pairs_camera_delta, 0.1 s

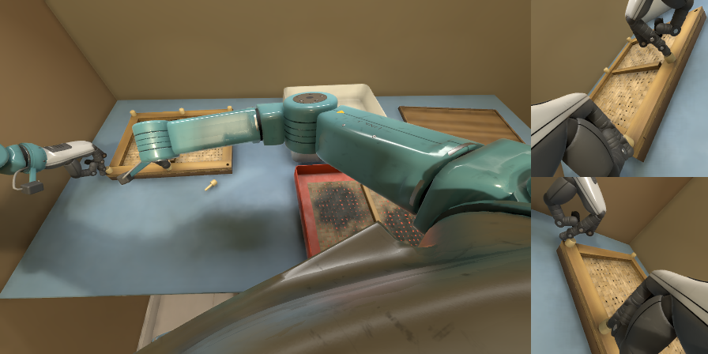R -283 -40 565, -6 48 88, -58 -73 35, 0, tips 21 44 80, 17 50 125, 6 44 75. L -465 -19 568, 4 47 88, -41 81 -42, 0, tips 21 -44 80, 19 -38 120, 6 -44 75. Base. Head -26 57. Camera 514, 0 -54 -84

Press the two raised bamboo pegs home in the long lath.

R: position x=+1 y=+3 z=+8 rotation rx=-0.3 ry=+0.6 rz=-0.2 thumb thumb_x=+0 thumb_y=+0 thumb_z=+0 index index_x=-2 index_y=+11 index_z=+2 middle middle_x=+0 middle_y=+0 middle_z=+0 | L: position x=-1 y=+1 z=+2 rotation rx=-0.1 ry=+0.0 rz=+0.0 thumb thumb_x=+0 thumb_y=+0 thumb_z=+0 index index_x=-2 index_y=-9 index_z=+3 middle middle_x=+0 middle_y=+0 middle_z=+0 | base forward=+0 left=+0 turn_left=+0.0
